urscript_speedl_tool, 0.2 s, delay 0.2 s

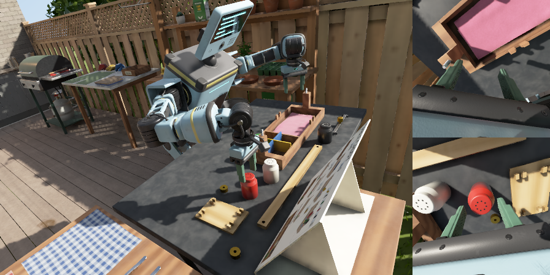R 52 528 705, 0 100 0, -62 0 -78, 61. L 365 456 1236, 0 100 1, -99 0 -10, 70. Base. Camera 1425, -8 47 88, 99 17 0

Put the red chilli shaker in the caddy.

speedl(in_tool([-0.001, 0.002, 0.015, 0.00, 0.00, 0.00]), a=5) # right
rq_move(114) # right
speedl(in_tool([0.000, 0.000, 0.000, 0.00, 0.00, 0.00]), a=5) # left
rq_move(93) # left
set_base([0.000, 0.000, 0.00])
